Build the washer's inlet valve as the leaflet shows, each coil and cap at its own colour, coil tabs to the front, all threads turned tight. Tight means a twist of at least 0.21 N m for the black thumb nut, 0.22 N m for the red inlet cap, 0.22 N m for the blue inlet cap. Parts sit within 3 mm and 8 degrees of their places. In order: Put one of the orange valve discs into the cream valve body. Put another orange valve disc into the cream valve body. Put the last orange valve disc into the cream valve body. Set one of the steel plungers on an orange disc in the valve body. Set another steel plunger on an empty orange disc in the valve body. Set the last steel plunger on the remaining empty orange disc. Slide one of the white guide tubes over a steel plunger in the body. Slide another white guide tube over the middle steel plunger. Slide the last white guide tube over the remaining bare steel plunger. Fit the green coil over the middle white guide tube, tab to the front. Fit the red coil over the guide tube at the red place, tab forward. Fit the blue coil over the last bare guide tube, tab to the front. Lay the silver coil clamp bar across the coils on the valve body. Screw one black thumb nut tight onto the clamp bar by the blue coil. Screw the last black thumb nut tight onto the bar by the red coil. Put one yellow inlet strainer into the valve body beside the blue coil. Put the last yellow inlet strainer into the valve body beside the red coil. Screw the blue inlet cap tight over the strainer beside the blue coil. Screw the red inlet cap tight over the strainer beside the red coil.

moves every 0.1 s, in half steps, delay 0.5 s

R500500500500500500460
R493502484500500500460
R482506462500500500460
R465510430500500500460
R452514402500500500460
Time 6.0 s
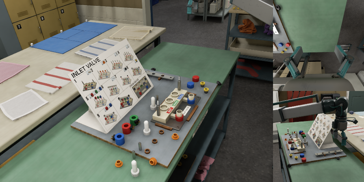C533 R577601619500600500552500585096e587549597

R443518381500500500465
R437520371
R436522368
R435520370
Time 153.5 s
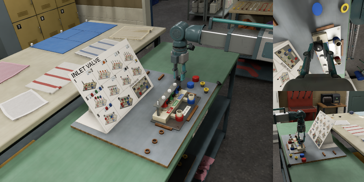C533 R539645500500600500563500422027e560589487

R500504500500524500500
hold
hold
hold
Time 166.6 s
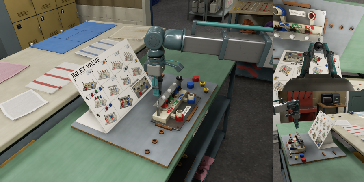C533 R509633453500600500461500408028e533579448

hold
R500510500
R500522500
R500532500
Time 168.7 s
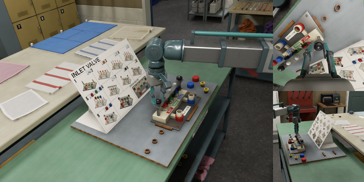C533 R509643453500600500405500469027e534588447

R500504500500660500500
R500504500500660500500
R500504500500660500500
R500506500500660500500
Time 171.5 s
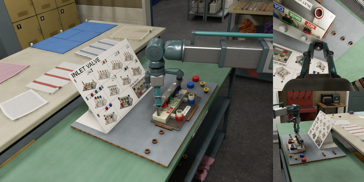C533 R509644453500600500498500400027e534588447

R500500500500344500500
R500500500501342498500
R500500500501340498500
R500500500500340500500
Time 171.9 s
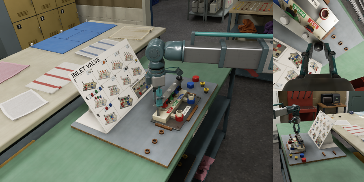C533 R509644453500600500529500404036e534589447

R500500500500340500500
R500500500500342500500
R500500500500342500500
R500500500500342500500
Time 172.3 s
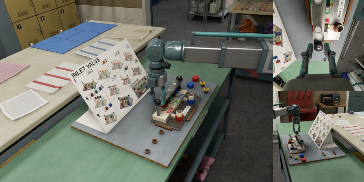C533 R509644453500600500592500460036e534589448

R500500500500342500500
R500500500500342500500
R500502500500340500500
R500502500500340500500
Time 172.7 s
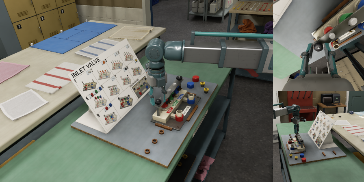C533 R509644453500600500589500546036e534589448

R500500500500340500500
R500500500500342500500
R500500500500342500500
R500500500500342500500
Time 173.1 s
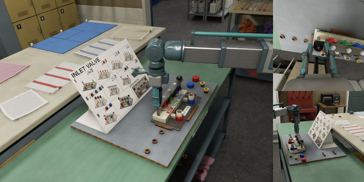C533 R509644453500600500520500598036e534589448

R500500500500342500500
R500500500502342501500
R500500500502342501500
R500500500500340500500
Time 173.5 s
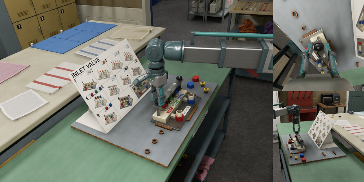C533 R509644453500600500436500577036e534589448

R500500500500340500500
R500500500500346500500
R500500500500376500500
R500500500500414500481
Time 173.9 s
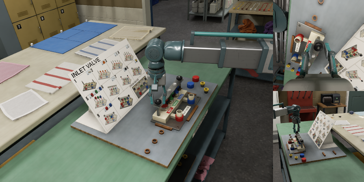C533 R509644453500600500400500499036e533589448

R500500500500466500500
R500500500500512500500
R500500500500568500500
R500500500500612500500
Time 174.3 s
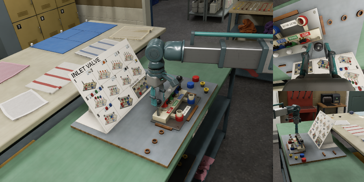C533 R509644453500600500437500423036e534589448

R500500500500642500500
R500500500500654500500
R500500500500658500500
R500500500500658500500
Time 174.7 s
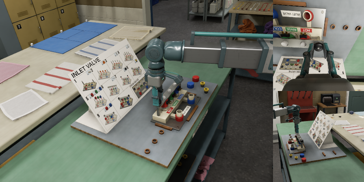C533 R509644453500600500452500412028e534589448

R500502500500658500500
R500502500500658500500
R500502500500658500500
R500502500500660500500
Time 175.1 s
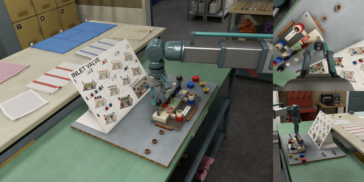C533 R509644453500600500405500470027e534589448

R500502500500660500500
R500502500500660500500
R500502500500658500500
R500504500500658500500
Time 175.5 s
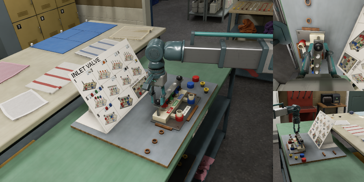C533 R509644453500600500416500555027e534589448

R500504500500658500500
R500504500500660500500
R500504500500660500500
R500504500500660500500
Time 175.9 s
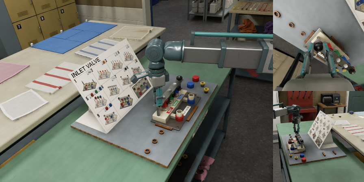C533 R509644453500600500490500599027e534589448

R500504500500658500500
R500504500500658500500
R500504500500658500500
R500504500500660500500
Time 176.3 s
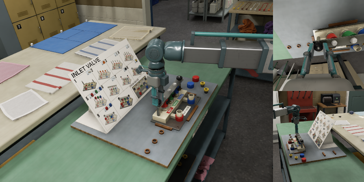C533 R509645453500600500571500571027e534589448

R500506500500660500500
R500506500500660500500
R500506500500658500500
R500506500500650500500
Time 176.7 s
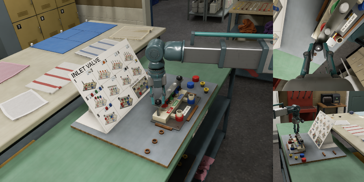C533 R509645453500600500599500490027e534589448

R500506500500610500500
hold
hold
hold
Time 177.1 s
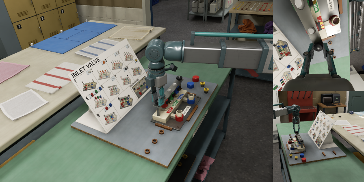C533 R509645453500600500554500416027e534589448

hold
hold
R500504500500500500510
R500502500500492500508
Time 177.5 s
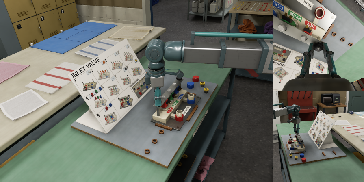C533 R509645453500600500499500400027e534589447

R500502500500450500500
R500498500500402500500
R500498500500364500500
R500500500500348500500
R500500500500344500500
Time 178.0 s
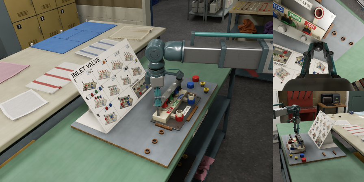C533 R509645453500600500497500400028e534589447

R500500500500342500500
R500500500500342500500
R500500500500340500500
R500500500500340500500
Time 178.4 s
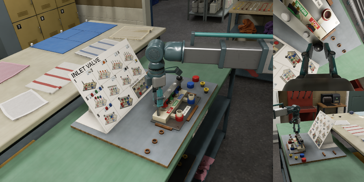C533 R509645453500600500538500408035e534589447

R500500500501342498500
R500500500501342498500
R500500500500342500500
R500500500500340500500
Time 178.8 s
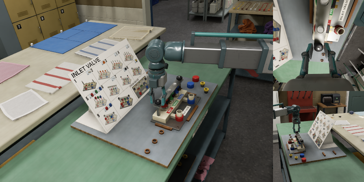C533 R509645453500600500596500470035e534589447

R500500500500340500500
R500500500500342500500
R500500500500342500500
R500500500500342500500
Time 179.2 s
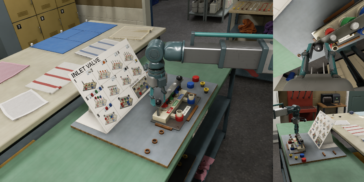C533 R509645453500600500583500556035e534589447

R500500500500342500500
R500500500500342500500
R500500500500340500500
R500498500500340500500
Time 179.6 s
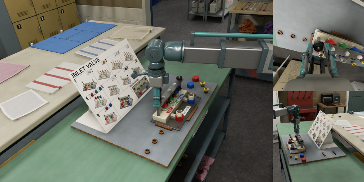C533 R509645453500600500509500600035e534589448

R500498500500340500500
R500500500500342500500
R500500500500342500500
R500500500500342500500
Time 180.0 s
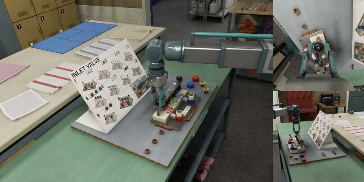C533 R509645453500600500428500570035e534589448

R500500500500346500500
R500500500500376500500
R500500500500414500481
R500500500500466500500
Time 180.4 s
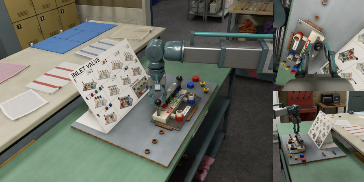C533 R509645453500600500401500488035e534589448

R500500500500512500500
R500500500500568500500
R500500500500612500500
R500500500500642500500
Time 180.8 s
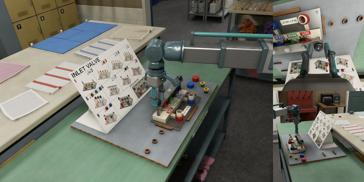C533 R509645453500600500443500418035e533589448

R500500500500654500500
R500500500500658500500
R500500500500658500500
R500502500502658501500
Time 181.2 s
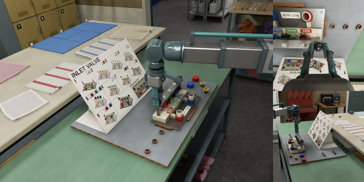C533 R509645453500600500447500415027e533589448

R500502500502658501500
R500502500502658501500
R500502500500660500500
R500502500500660500500
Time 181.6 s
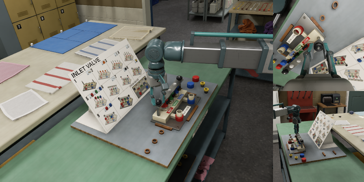C533 R509645453500600500402500480027e533589448

R500502500500660500500
R500502500500658500500
R500502500500658500500
R500504500502658501500
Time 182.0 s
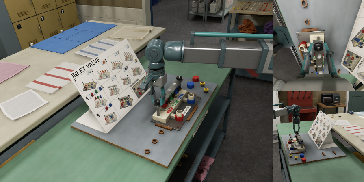C533 R509645453500600500423500563027e534589448

R500504500502660501500
R500504500500660500500
R500504500500660500500
R500504500500658500500
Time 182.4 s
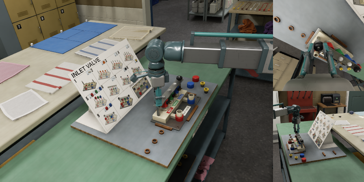C533 R509645453500600500501500600027e533589448

R500504500500658500500
R500504500500658500500
R500504500500660500500
R500506500500660500500
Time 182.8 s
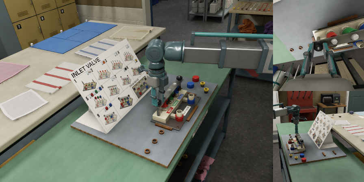C533 R509645453500600500578500562027e534589448

R500506500500658500500
R500506500500658500500
R500506500500650500500
R500506500500610500500
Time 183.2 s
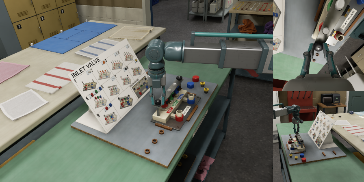C533 R509645453500600500598500479027e534589447

R500506500500562500500
hold
hold
hold
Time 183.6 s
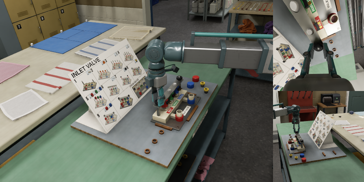C533 R509645453500600500545500411027e534589447

hold
R500504500500500500510
R500502500500492500508
R500502500500454500500
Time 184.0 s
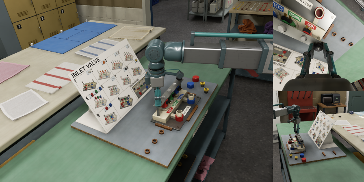C533 R509645453500600500498500400027e534589447

R500500500500410500500
R500498500500378500500
R500498500500364500500
R500500500500358500500
R500500500500356500500
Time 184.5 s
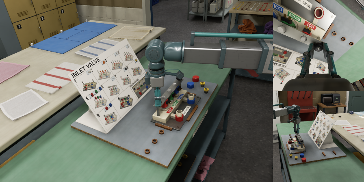C533 R509645453500600500498500400031e534590447

R500500500500356500500
R500500500500356500500
R500498500500356500500
R500500500500356500500
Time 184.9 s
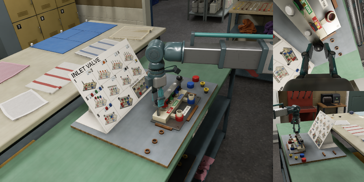C533 R509645453500600500552500415035e534589447

R500500500500358500500
R500500500500362500500
R500500500500386500500
R500500500500420500481
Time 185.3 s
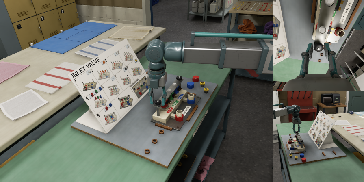C533 R509645453500600500598500478035e534589448

R500500500500468500500
R500500500500512500500
R500500500501564498500
R500500500500602500500
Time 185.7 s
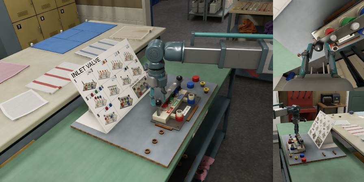C533 R509645453500600500584500555035e534589448

R500500500500628500500
R500500500500638500500
R500500500500642500500
R500502500500644500500
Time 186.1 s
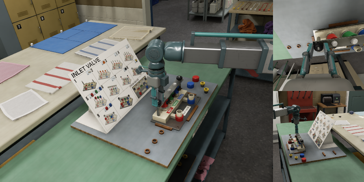C533 R509645453500600500564500577028e534589448

R500502500500644500500
R500504500500644500500
R500504500500644500500
R500504500500646500500
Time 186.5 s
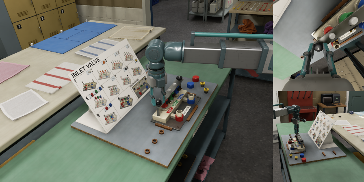C533 R509645453500600500597500525027e534589448

R500504500500648500500
R500504500500640500500
R500502500500602500500
R500502500
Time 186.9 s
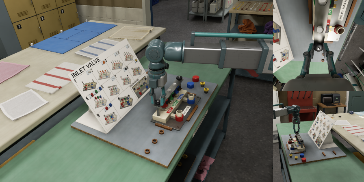C533 R509645453500600500586500449027e534589447

hold
hold
hold
hold
